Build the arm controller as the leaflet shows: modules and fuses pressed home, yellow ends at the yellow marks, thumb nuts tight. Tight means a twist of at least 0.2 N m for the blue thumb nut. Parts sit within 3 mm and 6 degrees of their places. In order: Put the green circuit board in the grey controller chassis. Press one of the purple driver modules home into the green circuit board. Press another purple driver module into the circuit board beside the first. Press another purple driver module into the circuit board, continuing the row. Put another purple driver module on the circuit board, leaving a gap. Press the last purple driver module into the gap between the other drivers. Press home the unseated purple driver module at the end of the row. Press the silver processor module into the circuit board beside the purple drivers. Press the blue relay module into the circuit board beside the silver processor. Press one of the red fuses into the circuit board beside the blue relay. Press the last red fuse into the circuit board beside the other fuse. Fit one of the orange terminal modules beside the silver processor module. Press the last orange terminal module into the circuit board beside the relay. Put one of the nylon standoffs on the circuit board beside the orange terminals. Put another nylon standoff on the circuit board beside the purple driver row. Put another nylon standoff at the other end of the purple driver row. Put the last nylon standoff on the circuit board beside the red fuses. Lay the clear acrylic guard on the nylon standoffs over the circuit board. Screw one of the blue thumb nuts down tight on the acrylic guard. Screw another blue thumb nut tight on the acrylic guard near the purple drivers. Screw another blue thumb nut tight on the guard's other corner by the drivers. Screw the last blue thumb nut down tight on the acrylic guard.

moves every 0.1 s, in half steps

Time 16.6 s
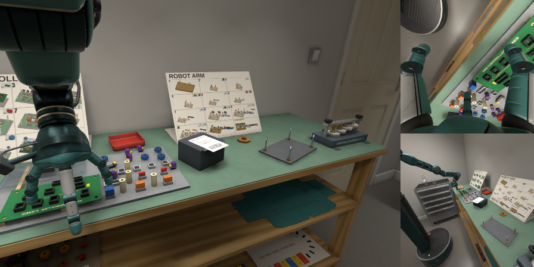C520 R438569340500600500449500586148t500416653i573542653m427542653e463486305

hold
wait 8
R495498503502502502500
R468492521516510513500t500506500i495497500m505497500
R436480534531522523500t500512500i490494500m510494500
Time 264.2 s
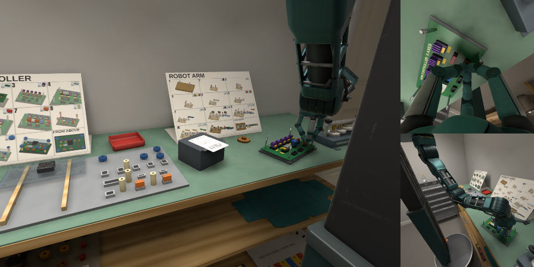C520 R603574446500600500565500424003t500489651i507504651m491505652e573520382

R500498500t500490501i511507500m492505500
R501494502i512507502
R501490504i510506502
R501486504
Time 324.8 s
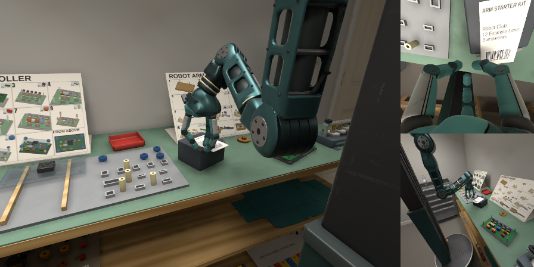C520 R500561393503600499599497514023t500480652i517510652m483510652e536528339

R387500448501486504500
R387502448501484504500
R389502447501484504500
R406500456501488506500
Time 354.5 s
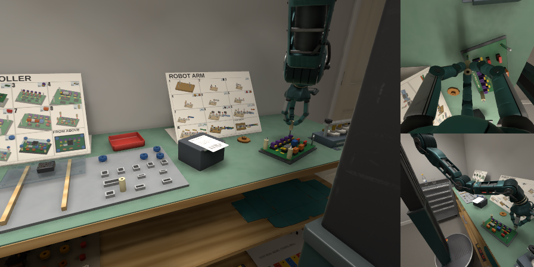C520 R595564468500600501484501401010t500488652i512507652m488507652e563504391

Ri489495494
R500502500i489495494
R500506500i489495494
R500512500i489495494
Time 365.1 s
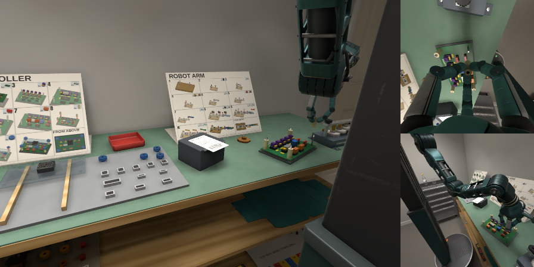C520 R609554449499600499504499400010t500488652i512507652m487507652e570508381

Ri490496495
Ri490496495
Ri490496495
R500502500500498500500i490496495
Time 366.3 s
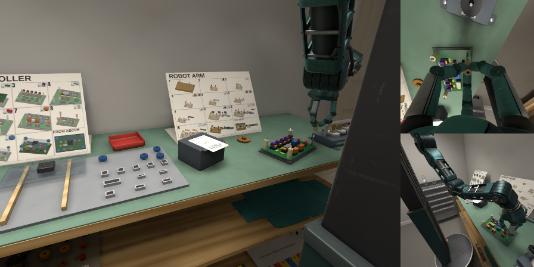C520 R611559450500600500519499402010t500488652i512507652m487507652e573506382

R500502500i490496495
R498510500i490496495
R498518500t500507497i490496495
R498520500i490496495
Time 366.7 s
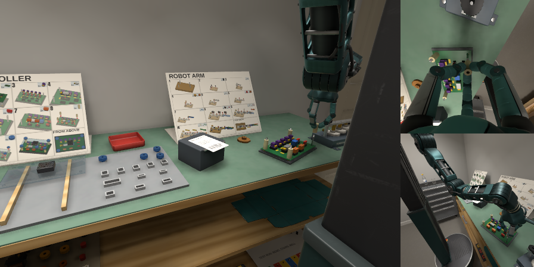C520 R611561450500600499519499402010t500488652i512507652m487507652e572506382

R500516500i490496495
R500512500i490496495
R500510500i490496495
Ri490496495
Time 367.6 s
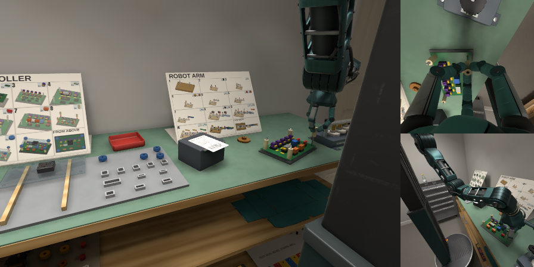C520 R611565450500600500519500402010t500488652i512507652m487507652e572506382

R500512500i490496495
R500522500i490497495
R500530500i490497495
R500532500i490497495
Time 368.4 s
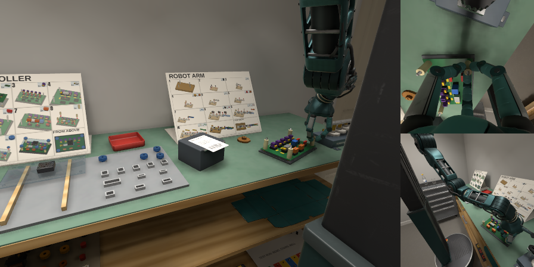C520 R611574450500600500519499402010t500488652i512507652m488507652e573505383

Ri490496495
Ri490496495
Ri490496495
R500502500t500506497i492497496m509495495
Rt500502499i497499499m503498499
Rt500499500i501500500m499500500
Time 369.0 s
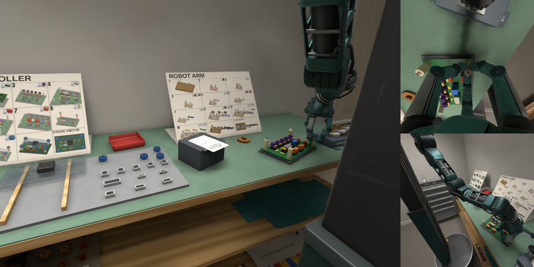C520 R611574450500600500519500402011t500488652i513507652m487507652e573505383

Rt500499500i501501500m499501500
Rt500498500i502501500m498501500
Rt500498500i502501500m498501500
Rt500497500i503501500m497501500
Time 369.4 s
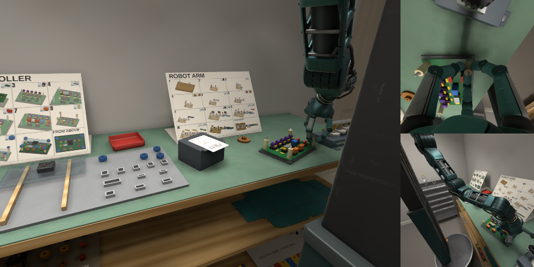C520 R611575450500600499519499402016t500485652i515509652m485509652e573505383

Rt500497500m499501500
Rt500497500i501500500
hold
Rm499500500
Rt500499500
R500496500
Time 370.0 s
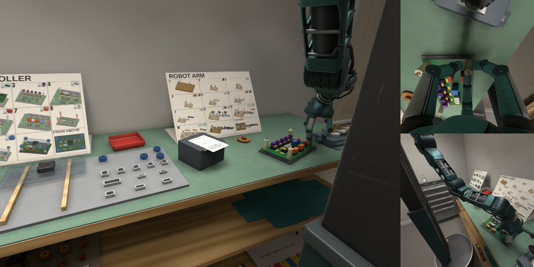C520 R611575450500600499519499402021t500482653i516509652m484509652e573505383

R500480500
R494466499
R470454493500496502500
R441448487500490502500
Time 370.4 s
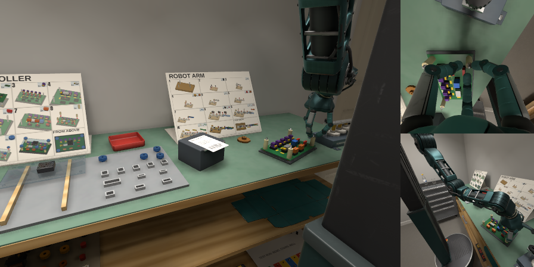C520 R608568450500600500520500402021t500481653i516509652m484509652e571508381

R409460480500484500500
R385476474498480500500
R375484470498480500500
R375484470498480500500
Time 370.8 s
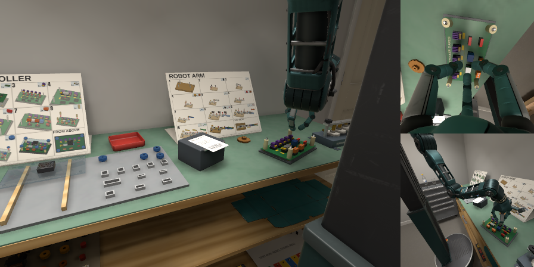C520 R586561445501600500533500406021t500481653i516509652m484509652e558517373

R374486468498480502500
R374486468498478502500
R375486470498478502500
R375484470498480502500
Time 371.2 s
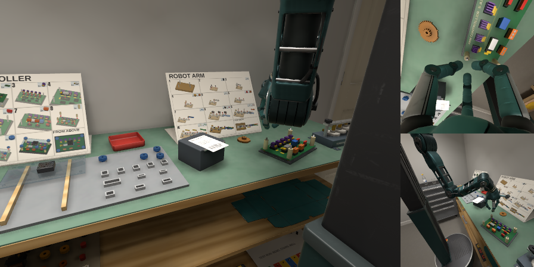C520 R559558438500600500547500412021t500481653i516509652m484509652e546523365

R376484468500480502500
R378486468500478500500
R378486468498478502500
R378484468498480502500
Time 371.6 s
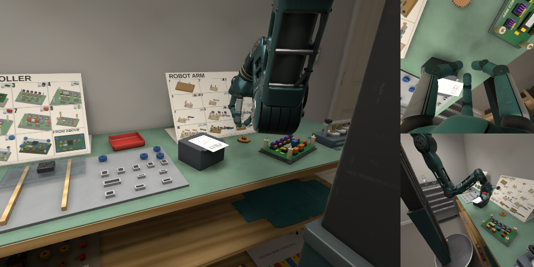C520 R532554431501600500560500420021t500481653i516509652m484509652e538525358

R378484468498480502500
R378486468500480502500
R380486467500480502500
R380484467498480502500
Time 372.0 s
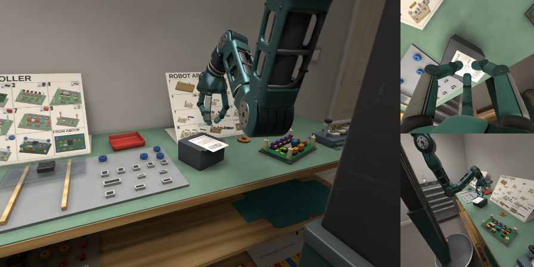C520 R506551424501600500572500430021t500481653i516509652m484509652e532526356

R380482467498480502500
R380484467500478500500
R382484467500478500500
R382484465500480502500
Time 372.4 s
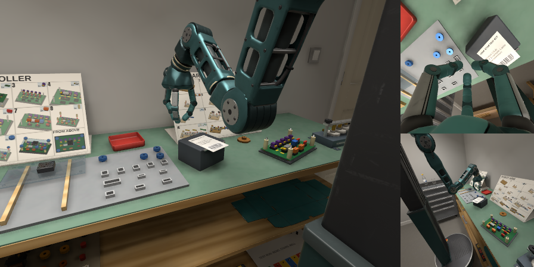C520 R480547417501600500582499443021t500481653i516509652m484509652e523524359

R382484465498480502500
R382484465498480502500
R384482465500480502500
R384482465500480502500
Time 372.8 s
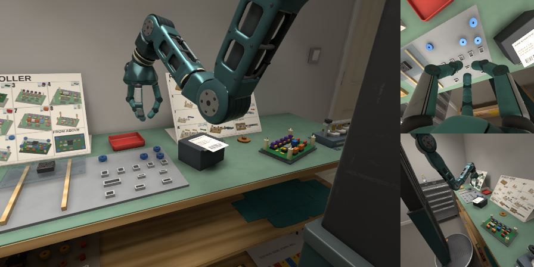C520 R454544409501600500590499456021t500481653i516509652m484509652e510520362

R384484465500480502500
R384484465500480502500
R386484464500480502500
R386482464498478502500
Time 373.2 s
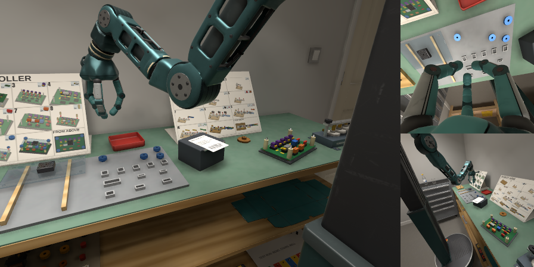C520 R429540401501600500595499470021t500481653i516509652m484509652e495512364

R386482464498478502500
R386482466500480502500
R388484466500480502500
R392484465500480502500
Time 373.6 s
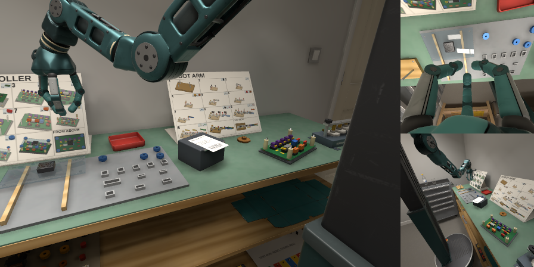C520 R404537393501600500599499485021t500481653i516509652m484509652e478499365

R411486472500484502500
R438490481501490504500
R470494493501494504500
hold
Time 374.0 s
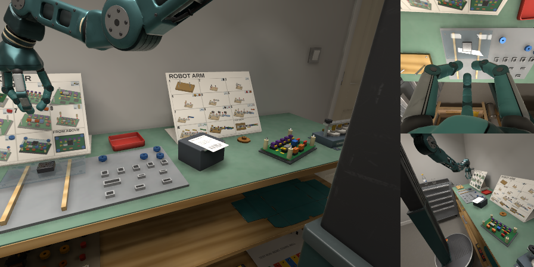C520 R390535388501600500600499494021t500481653i516509652m484509652e468486364

hold
hold
hold
hold
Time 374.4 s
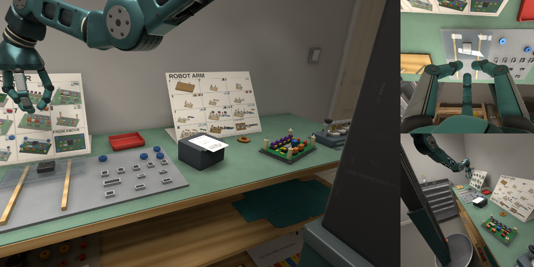C520 R390534389500600500600500494021t500481653i516509652m484509652e468487364

R500504500
R500514500e498512500
R500528500e498528500
R500542500e500540500
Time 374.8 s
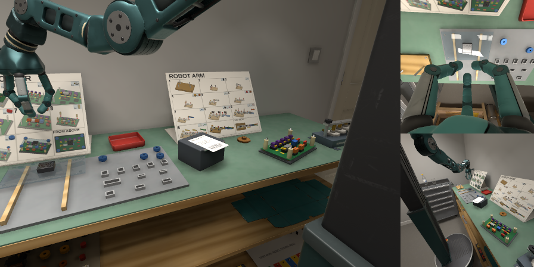C520 R389538389500600500600500494021t500481653i516509652m484509652e468490364

R500552500e500542500
R500548500e500540500
R500538500e500538500
R500536500e500538500
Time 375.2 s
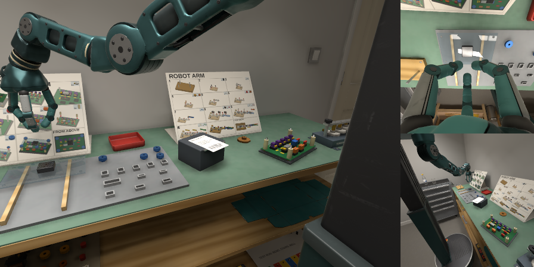C520 R389548389500600500600500494021t500481653i516509652m484509652e468498364

R500538500e500538500
R500538500e500538500
R500536500e500538500
R500538500e500538500
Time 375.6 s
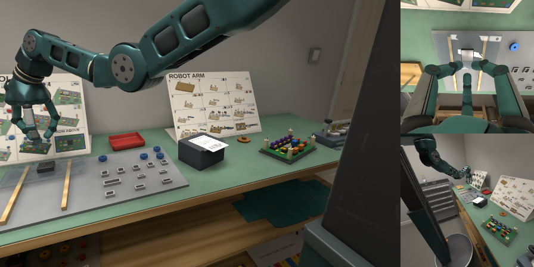C520 R389556389500600500600500494021t500481653i516509652m484509652e468507364

R500536500e500538500
R500534500e500538500
R500528500e498538500
R500518500e498528500
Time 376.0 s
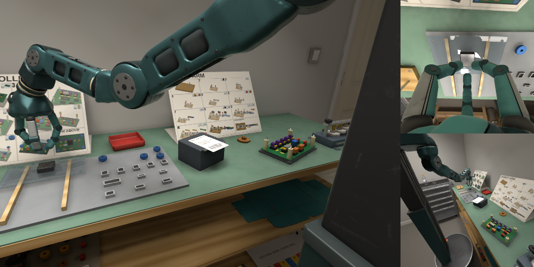C520 R389564389500600500600500494021t500481653i516509652m484509652e468515364

hold
hold
R502500500
hold
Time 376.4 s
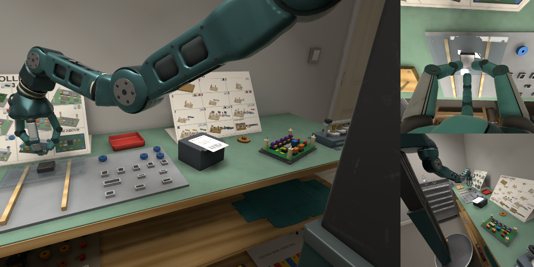C520 R389565388500600500600500494021t500481653i516509652m484509652e468517364

hold
R502520500t500494500i505503500m495503500
R502534500500502500500t500489500i510506500m490506500
R502526498t500484500i515508501m486508501
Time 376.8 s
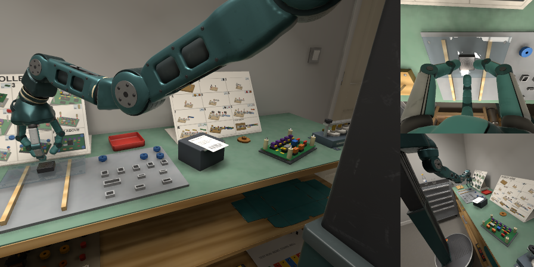C520 R390569388500600500600500494035t500473653i522513652m478513652e469518364

Rt500485500i514508501m487508501
Rm491505500
R500500502t500496500
hold
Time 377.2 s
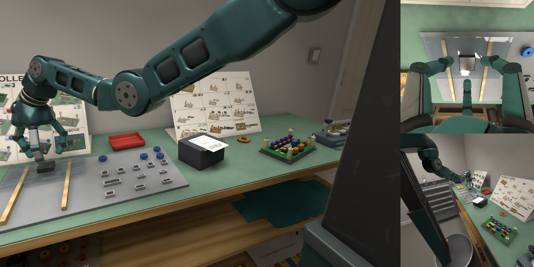C520 R390569388500600500600500494060t500461653i533519653m467519652e469518364

hold
hold
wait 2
R500512500
R500524500
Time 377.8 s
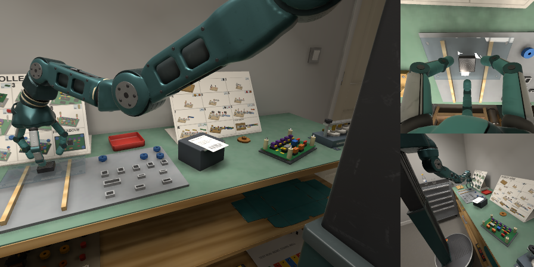C520 R390571388500600500600500494061t500461653i534519653m467519652e469518364

R500530500
R500530500
R500524500
R500516500
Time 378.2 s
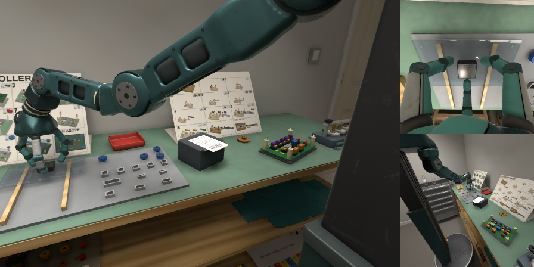C520 R390577388500600500600500494061t500461653i534519653m467519652e469518364

hold
R500502500
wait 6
R500502500
Ri500500499
hold
hold
Rt500506500i496498500m504498500
Ri497498501
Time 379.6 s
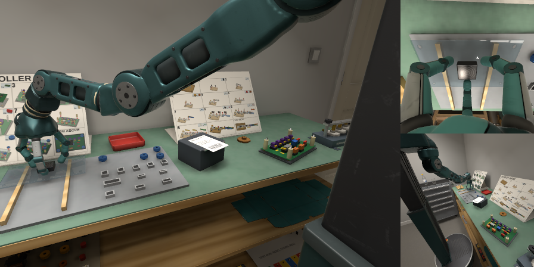C520 R390577388500600500600500494059t500462653i533519652m467519652e469518364

R500500498t500505500i497498501
Rt500506500i496498500m504498500
Rt500505500i496497500m504498500
R500502500t500506500i495497500m504498500
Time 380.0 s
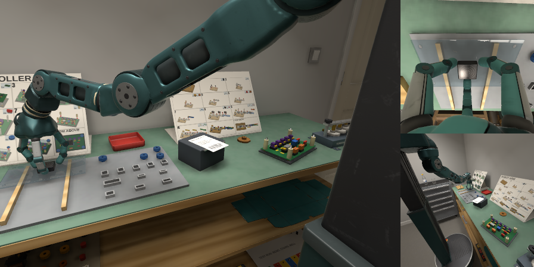C520 R390577388500600500600500494047t500470653i529517652m472516652e469518363

Rt500499499i499499500m504498500
Rt500504499i496498499m503498499
Rt500510496i489494496m510494496
Rt500516495i482490493m517490493
Rt500517494i481489492m518489492
Ri481489492
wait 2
R500496502
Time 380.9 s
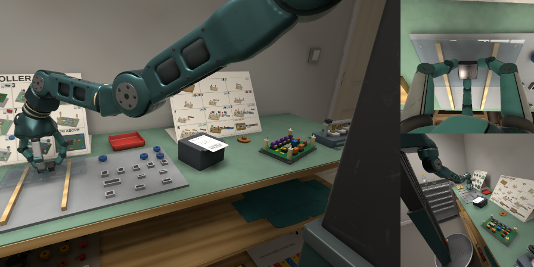C520 R390577388500600500600500494042t500472652i527515652m475515652e469518363

R500490502
R498478500
R500466498
R512450498500492500500
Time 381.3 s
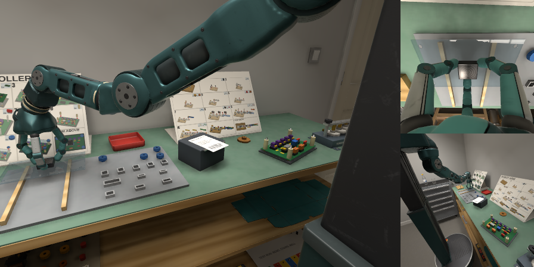C520 R389573388500600500600500493042t500472652i527515652m475514652e469518364

R534434498500480500500
R565440498500462498500
R597464496500446498500
R618486499500436498500
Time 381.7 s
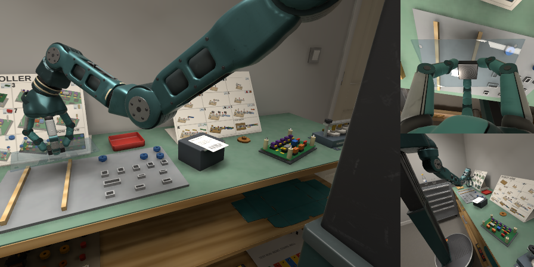C520 R402562388500600501598500519042t500472652i527515652m475514652e476527365

R628496499498432498500
R627498503500432500500
R620500512505434503500
R591496540521436514500
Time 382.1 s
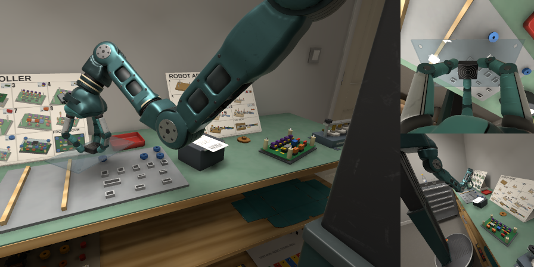C520 R429561389497600502577501564042t500472652i527515652m475514652e491538368

R549488580545438534500
R525476611565442541500
R528466627578448534500
R543460634583456521500
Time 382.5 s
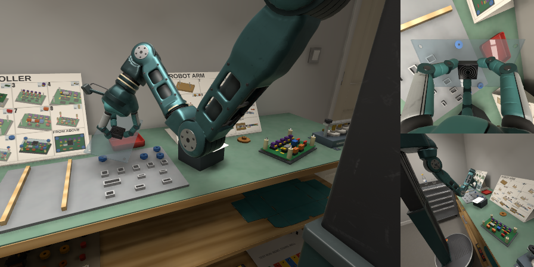C520 R437556412463585537545481588042t500472652i527515652m475515652e503544370

R564458635587462506500
R585460631584470493500
R606466621577478478500
R620470612569486465500
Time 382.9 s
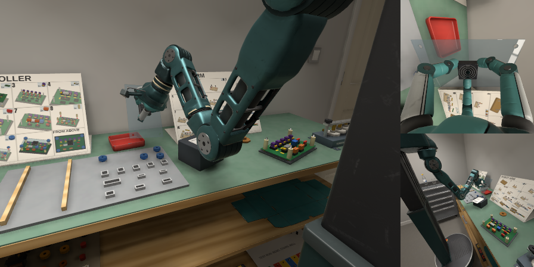C520 R454547441452554569523431569042t500472652i527515652m475514652e513547372

R632478600561490456500i482488492
R642484586549494448500i482488492
R650490572538498442500i482488492
R656496561529498438500i482488492
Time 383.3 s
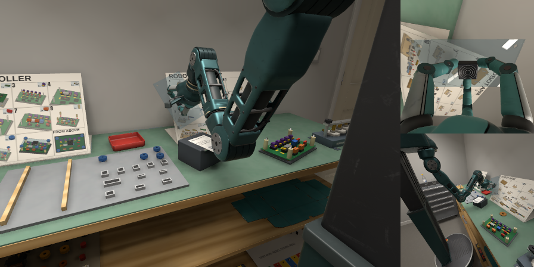C520 R484543460464540584488408539042t500472652i527515652m475514652e522549374

R661504547518498434500i482488492
R664510531508498431500i482488492
R666514516495496430500i482488492
R665522500483490428500i482488492
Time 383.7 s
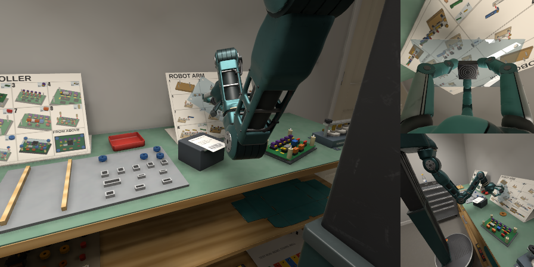C520 R520545467481549585443424531042t500472652i527515652m475514652e529549376

R662528484468486429500i482488492
R656534465453480433500i482488492
R648540444440472440500i482488492
R635540428430462450500i482487492
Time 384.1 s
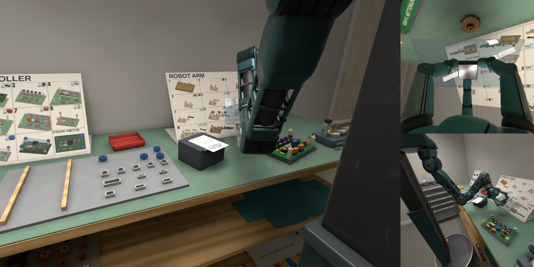C520 R554553459499578563411471534042t500472652i527515652m475514652e538547380

R621538419420456464500i482487492
R606530423421448478500i482487492
R594520436427442491500i482487492
R579512467449446497500i482487492
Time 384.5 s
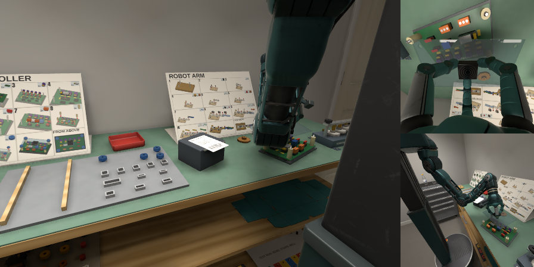C520 R578561442500599511400500503042t500472652i527515652m475514652e548543385

R564504506475456498500i482487492
R542500521493472497500i482487492
R519498513502488498500i482487492
Ri482487492
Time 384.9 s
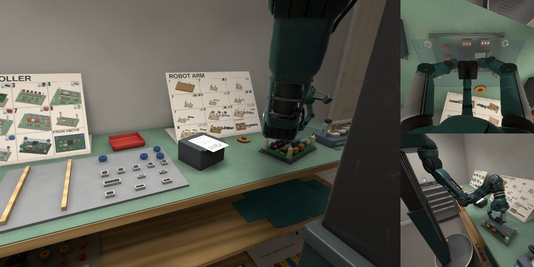C520 R588562443500600500402500481042t500472652i527515652m475514652e553540387

Ri482487492
Ri482487492
Ri482487492
Ri482487492
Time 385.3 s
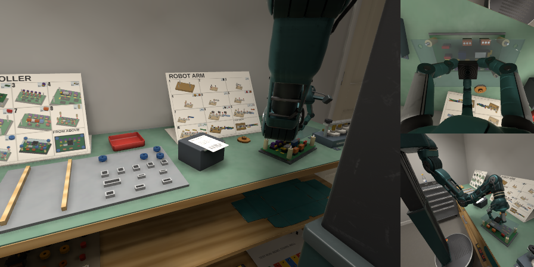C520 R588562443500600500402500481042t500472652i527515652m475514652e553540387

R498498500i482487492
Ri482487492
Ri482487492
Ri482487492
Ri483487492
R500500500i483487492
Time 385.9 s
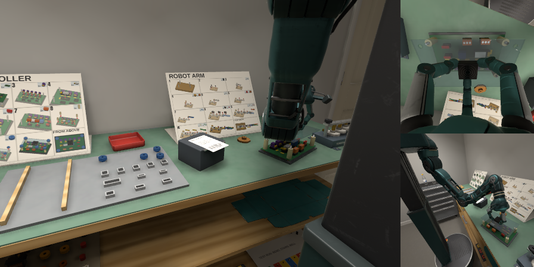C520 R587561443500600501402500481042t500472652i527515652m475514652e553540387

R500506502i483486492
R501512504498500500500i483486492
R500516502i483486491
R500514502i483486491
